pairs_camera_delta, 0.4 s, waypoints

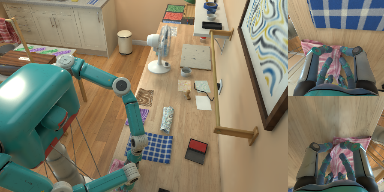R -101 470 1066, -20 61 77, -51 -73 45, 29, tips 0 -21 123, 22 0 123, 0 21 123, -21 0 123. L -71 383 1154, -23 74 63, 81 -22 55, 30, tips 0 22 123, 21 0 123, 0 -22 123, -21 0 123. Base. Camera 2011, -1 -73 -69

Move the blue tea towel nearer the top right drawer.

R: position x=+10 y=-10 z=-13 rotation rx=-1.8 ry=+5.2 rz=-5.4 grip=+3 thumb thumb_x=+0 thumb_y=-2 thumb_z=+0 index index_x=+2 index_y=+0 index_z=+0 middle middle_x=+0 middle_y=+1 middle_z=+0 ring ring_x=-2 ring_y=+0 ring_z=+0 | L: position x=+10 y=-10 z=-12 rotation rx=-1.5 ry=+5.4 rz=-5.7 grip=+3 thumb thumb_x=+0 thumb_y=+1 thumb_z=+0 index index_x=+0 index_y=+0 index_z=+0 middle middle_x=+0 middle_y=-2 middle_z=+0 ring ring_x=-2 ring_y=+0 ring_z=+0 | base forward=+0 left=+0 turn_left=+0.0
